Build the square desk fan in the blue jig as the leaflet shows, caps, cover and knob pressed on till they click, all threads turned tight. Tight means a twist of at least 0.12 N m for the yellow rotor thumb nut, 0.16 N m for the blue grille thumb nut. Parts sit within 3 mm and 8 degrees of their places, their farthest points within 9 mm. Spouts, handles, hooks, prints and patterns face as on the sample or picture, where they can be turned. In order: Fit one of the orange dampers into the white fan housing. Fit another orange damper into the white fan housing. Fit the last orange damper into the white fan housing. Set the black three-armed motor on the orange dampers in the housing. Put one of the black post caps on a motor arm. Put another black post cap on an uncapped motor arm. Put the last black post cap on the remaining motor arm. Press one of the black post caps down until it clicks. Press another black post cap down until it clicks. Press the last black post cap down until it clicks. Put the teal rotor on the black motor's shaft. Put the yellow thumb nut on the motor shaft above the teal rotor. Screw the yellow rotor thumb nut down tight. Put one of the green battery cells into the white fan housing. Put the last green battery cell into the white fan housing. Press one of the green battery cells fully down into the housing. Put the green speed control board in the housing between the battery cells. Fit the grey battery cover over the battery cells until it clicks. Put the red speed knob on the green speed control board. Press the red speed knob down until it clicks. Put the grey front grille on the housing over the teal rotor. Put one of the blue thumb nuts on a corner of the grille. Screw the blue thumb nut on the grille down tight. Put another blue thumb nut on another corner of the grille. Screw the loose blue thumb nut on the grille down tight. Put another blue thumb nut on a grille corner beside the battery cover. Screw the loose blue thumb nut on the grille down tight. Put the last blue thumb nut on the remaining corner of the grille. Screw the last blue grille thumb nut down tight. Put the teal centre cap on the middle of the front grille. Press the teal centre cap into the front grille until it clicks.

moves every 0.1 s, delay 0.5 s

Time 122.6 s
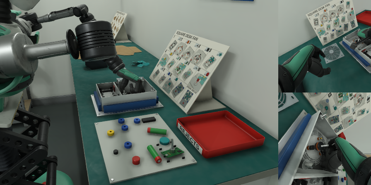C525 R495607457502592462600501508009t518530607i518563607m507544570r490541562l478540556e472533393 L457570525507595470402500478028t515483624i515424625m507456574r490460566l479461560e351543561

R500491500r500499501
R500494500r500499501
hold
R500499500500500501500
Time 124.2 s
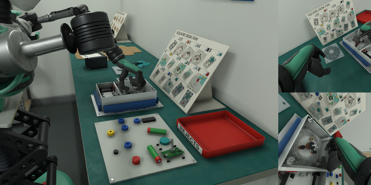C525 R494594453500593464600501501013t518527607i518567608m506544574r490540566l479539560e472527387 L457570525507595470402500478028t515483624i515424625m507456574r490460566l479461560e351543561

R492515436509529495500e483506447
R491517436509530494500e480513446
R491518436509530494500
R491517437508529493500
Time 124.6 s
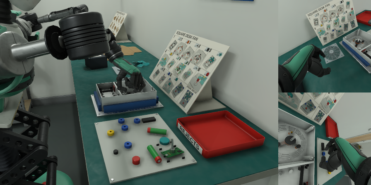C525 R491592432492597478595501469013t518527607i518567608m506544574r490540566l479539560e469526367 L457570525507595470402500478028t515483624i515424625m507456574r490460566l479461560e351543561

R491517438506529492500
R490518441505527492500
R492516451504523493500
R494513462503518495500
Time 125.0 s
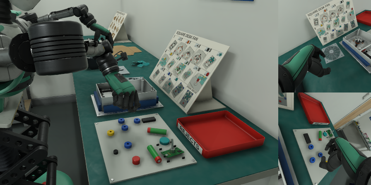C525 R488598407495600495574501433013t518527607i518567608m506544574r490540566l479539560e460530345 L457570525507595470402500478028t515483624i515424625m507456574r490460566l479461560e351543561

R496509476502512497500
R498506487501506498500
R500503495
R500501499499501500500
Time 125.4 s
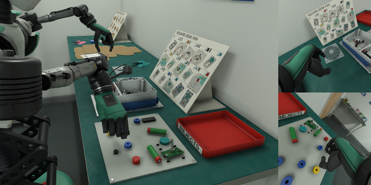C525 R485605387504600504548502412013t518527607i518567608m506544574r490540566l479539560e449538330 L457570525507595470402500478028t515483624i515424625m507456574r490460566l479461560e351543561

hold
hold
hold
R500503500
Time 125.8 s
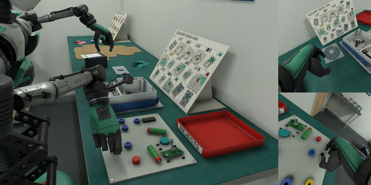C525 R484608378509599506535503406013t518527607i518567608m506544574r490540566l479539560e440544322 L457570525507595470402500478028t515483624i515424625m507456574r490460566l479461560e351543561

R500506500
R500510500
R500512500
R500510500
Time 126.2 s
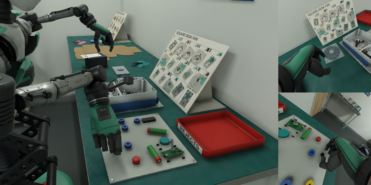C525 R484608378509599505534502406013t518527607i518567608m506544574r490540566l479539560e440544323 L457570525507595470402500478028t515483624i515424625m507456574r490460566l479461560e351543561

R499506500
hold
hold
hold
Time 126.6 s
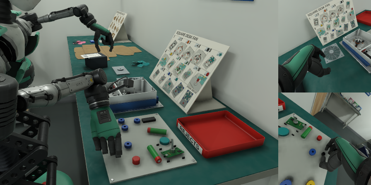C525 R484612378509599505534502406013t518527607i518567608m506544574r490540566l479539560e441544323 L457570525507595470402500478028t515483624i515424625m507456574r490460566l479461560e351543561

Rt500503500i500498500
Rt500505500i500495500
hold
Ri500496500
Ri501496500
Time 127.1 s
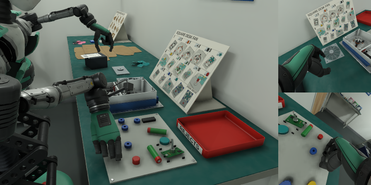C525 R484613378509599505534502406013t518528606i518567607m506544574r490540566l479539560e441544323 L457570525507595470402500478028t515483624i515424625m507456574r490460566l479461560e351543561

Rt500501500i501496500
Rt500502500i501496500
Rt500503500i500496500
Rt500500499i500499500
Rt500501499i500498499m500500497r500500498l500500498
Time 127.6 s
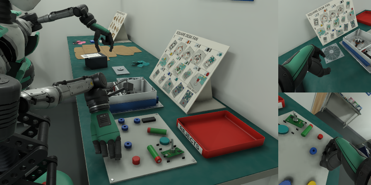C525 R484613378509599505534502406006t518532606i518562607m506544574r490540566l479539560e441544323 L457570525507595470402500478028t515483624i515424625m507456574r490460566l479461560e351543561

Rr500500497
Rt500503499i500497499m501500497l501500497
Rm501500497r500500497
R500498500m500500497r500500497l501501498
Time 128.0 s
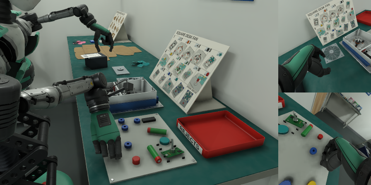C525 R484613378509599505534502406003t518534607i519559608m506544574r490540566l479539560e441544323 L457570525507595470402500478028t515483624i515424625m507456574r490460566l479461560e351543561

R500496501m500500497l500501498
R501491504m500500497r500501498
R502487509500498500500
R504483520500496500500l500501499
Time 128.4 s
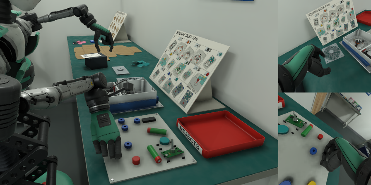C525 R484613378509599505534502406003t518533606i518559607m506544571r490540563l479539557e441544323 L457570525507595470402500478028t515483624i515424625m507456574r490460566l479461560e351543561

R507481532500495500500e526484521
R510481546500493500500e536480534
R512481556500492500500e540478544
R512482561500490500500e538481550
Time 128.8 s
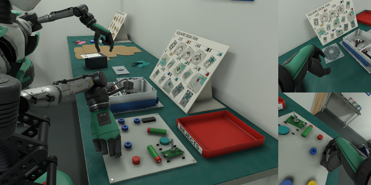C525 R484612379509599505534502406003t518534606i518558608m507544567r490540560l479540555e442544324 L457570525507595470402500478028t515483624i515424625m507456574r490460566l479461560e351543561

R513482563500490500500e533482552
R513482563501490500500e527486553
R513483563501490500500e521486551
R513485563501490500500
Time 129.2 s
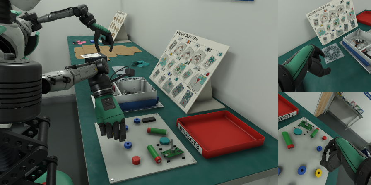C525 R487604394509599506542501409002t518534606i518558608m507544566r491541560l479541554e456536337 L457570525507595470402500478028t515483624i515424625m507456574r490460566l479461560e351543561

R514486563501490499500
R513493563501490500500
R514497563501490500500e506499552
R513503560500490499500e503503552
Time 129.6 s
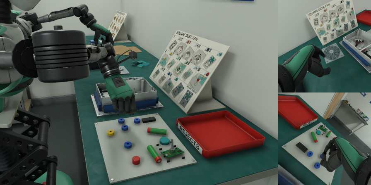C525 R492596419508600506554501416002t518534606i518558608m507544566r491541560l479541554e467530358 L457570525507595470402500478028t515483624i515424625m507456574r490460566l479461560e351543561

R512509555500490499500e500506548
R510515545501492499500
R508520532501495499500
R505522517501497499500
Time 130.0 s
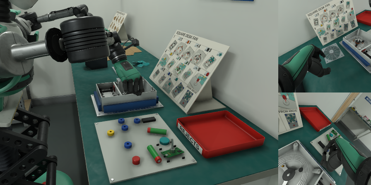C525 R497592442507599507564501423002t518534606i518558608m507544566r491541560l479541554e471528375 L457570525507595470402500478028t515483624i515424625m507456574r490460566l479461560e351542561

R504521507
R502516501
R501510500
R500504499
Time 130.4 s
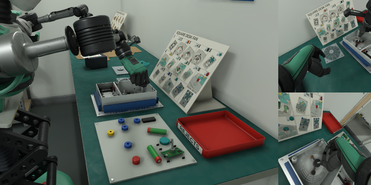C525 R502595465506600508573501432002t518534606i518558608m507544566r491541560l479541554e472530395 L457570525507595470402500478028t515483624i515424625m507456574r490460566l479461560e351543561

R500501499
hold
hold
hold
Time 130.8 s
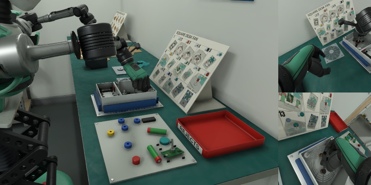C525 R503603470506599509575501434002t518534606i518558608m507544566r491541560l479541554e472535400 L457570525507595470402500478028t515483624i515424625m507456574r490460566l479461560e351543561

R500500500
R501501500
R501504500
R501506499
R500507499
R500506500
R500505500
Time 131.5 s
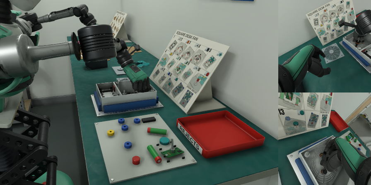C525 R503604469506599509575501434002t518534606i518558608m507544566r491541560l479541554e472536400 L457570525507595470402500478028t515483624i515424625m507456574r490460566l479461560e351543561

R500503500
hold
hold
hold
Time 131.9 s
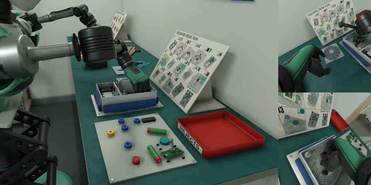C525 R504607469506599509575501434002t518534606i518558608m507544566r491541560l479541554e472537400 L457570525507595470402500478028t515483624i515424625m507456574r490460566l479461560e351543561

Rt500501500i500498499
Rt500500499i500499500
Rt500499500i500501500
Rt500498500i500502500
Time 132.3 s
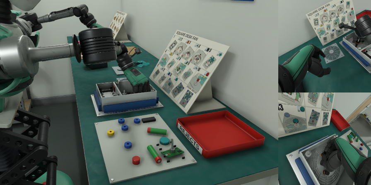C525 R504608469506599509575501434002t518534606i518558608m507544566r491541560l479541554e472538400 L457570525507595470402500478028t515483624i515424625m507456574r490460566l479461560e351543561

Rt500497500i500503499
Rt500497500i500503500
Rt500499500i499503500m500500502r500500502l500500501
Rm500500505r500499504l500498503
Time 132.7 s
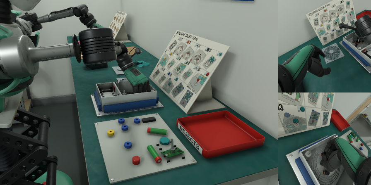C525 R504608469506599509575501434003t518533606i518559608m507544566r491541560l479541554e472538400 L457570525507595470402500478028t515483624i515424625m507456574r490460566l479461560e351543561

R500498500m500500506r500499505
R500495500m500500505l501498503
R500490500l500500502e499492500
R499484500r499500501l500500502
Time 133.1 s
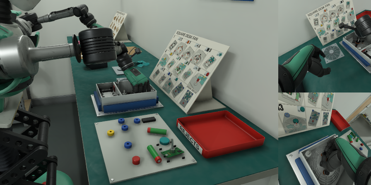C525 R504608469506599509575501434008t518530606i518562607m507544566r491541560l479541554e472538400 L457570525507595470402500478028t515483624i515424625m507456574r490460566l479461560e351543561

R499478500m500500501
R500475500r500500501
R500475499
R500476500
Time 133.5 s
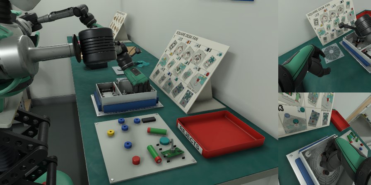C525 R504607469506599509575501434008t518530606i518564608m507544573r491540565l479539558e472537400 L457570525507595470402500478028t515483624i515424625m507456574r490460566l479461560e351543561

R500480500
R500486500
R500492500
hold
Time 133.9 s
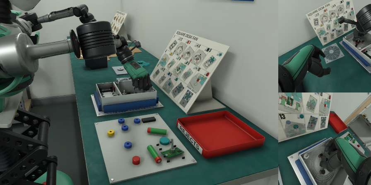C525 R504598470507599509575501434008t518530606i518564608m507543574r490540566l478539559e471532399 L457570525507595470402500478028t515483624i515424625m507456574r490460566l479461560e351543561

hold
hold
Rt504502501i500503502m499500501
Rt524514502i498522509m499500514r500500505l500500502
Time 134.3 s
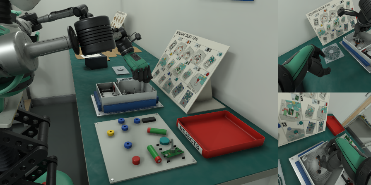C525 R504591470506599509575501434008t518530606i518564608m507543574r490540566l478539559e471530399 L457570525507595470402500478028t515483624i515424625m507456574r490460566l479461560e351543561

Rt542531495i501551507m497529546r498509535l500499514
Rt542547482i506563495m497582544r494552554l492522540
Rt522553470i507555480m499601514r492596530l482565536
Rt497545471i509529481m501575485r495588500l481581510
Rt488528480m502537480l488560486
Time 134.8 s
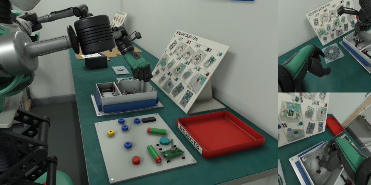C525 R504591470506599509575501434008t518531606i518564608m506543574r490540566l478539559e471530399 L457570525507595470402500478028t515483624i515424625m507456574r490460566l479461560e351543561

Rt494511491i502499501m500507495l497523485
Rt498495503i494477520m499479513r500494504l500503496
Rt495478512i490445530m500431516r502457516l502480511
Rt483464513i492420522m502404482r505415497l511440508
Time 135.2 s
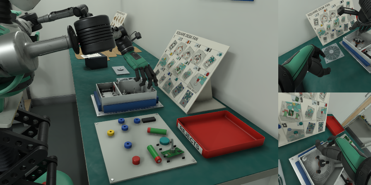C525 R503591470506599509575501434031t568576593i521631608m501613626r484590622l472561601e471530399 L457570525507595470402500478028t515483624i515424625m507456574r490460566l479461560e351543561

Rt471455503i497431507m503424454r506417460l517424479
Rt472464495i500463498m503465458r505450451l513445459
Rt480476496i501488498l509481463
Rt492491498m500498493
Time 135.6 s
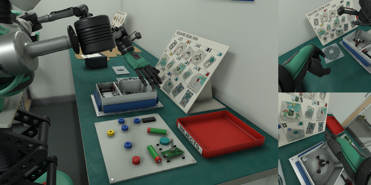C525 R504591470506599509575501434023t559602575i524636605m503643612r483636606l460618591e471530399 L457570525507595470402500478028t515483624i515424625m507456574r490460566l479461560e351543561

Rt497497499i500498499m500500495r500500494l501501494
R500501499499497500500t497498498i500495499
R500503500498493501500r500501496l500500499e500498497
R500507500498487501500i501496499m500500499
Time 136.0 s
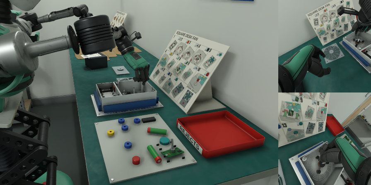C525 R504591470506599509575501434000t529551583i516554626m506544580r490540575l477538570e471530399 L457570525507595470402500478028t515483624i515424625m507456574r490460566l479461560e351543561

R500511500497479502500i500499500
R500515500495474502500e502500486
R500516500495473502500
R500514500496479502500
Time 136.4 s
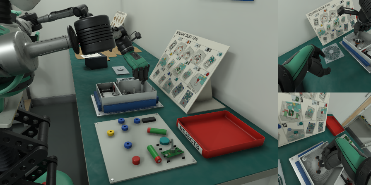C525 R504591469506599509576501435000t523546581i517551625m506543575r490540568l478539560e471530398 L457570525507595470402500478028t515483624i515424625m507456574r490460566l479461560e351543561

R499511500498486502500
R500507500499493501500
hold
hold
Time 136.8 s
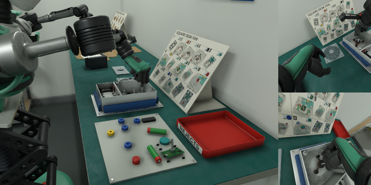C525 R504595469502600505590500457000t521544580i517548625m506543574r490541566l478539560e472530395 L457570525507595470402500478028t515483624i515424625m507456574r490460566l479461560e351543561

hold
hold
hold
R499501499
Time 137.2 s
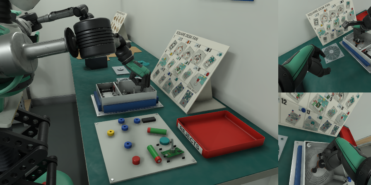C525 R503600469499600501598501478000t521544580i517548625m506543574r490541566l478539560e472531391 L457570525507595470402500478028t515483624i515424625m507456574r490460566l479461560e351543561

R499503499
R500507500
R500509500
R500512500
R499516500
R499519500
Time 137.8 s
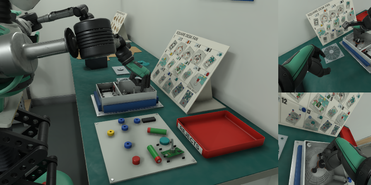C525 R503601469499600501598501478000t521544580i517548625m506543574r490541566l478539560e472531391 L457570525507595470402500478028t515483624i515424625m507456574r490460566l479461560e351543561

R498520500i499503501
hold
R497519501
Ri499506502
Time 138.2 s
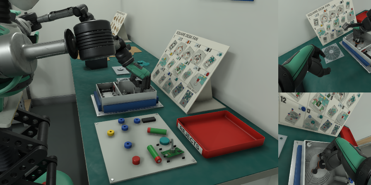C525 R504602469500600501597500478000t521544580i518546624m506543574r490541566l478539560e472532391 L457570525507595470402500478028t515483624i515424625m507456574r490460566l479461560e351543561

Ri499507502
hold
R497515501
R497511501i499508503e500501503
R497503501499498502500i499507502e499495501
